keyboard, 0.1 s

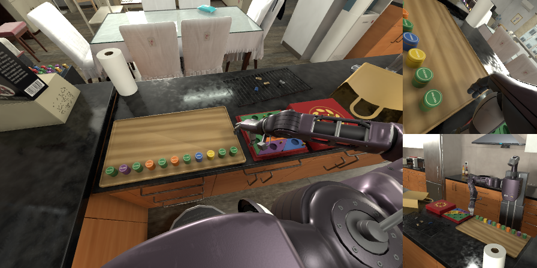R 172 475 305, 2 100 1, -62 1 79, 65, tips 13 1 105, 20 78 105, 6 78 105, -9 34 54, -18 33 48. Base. Head -19 56. Camera 546, 0 83 56, 100 0 0

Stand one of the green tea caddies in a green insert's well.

> a9 f3 s9 q4 x1 little -1 0 1
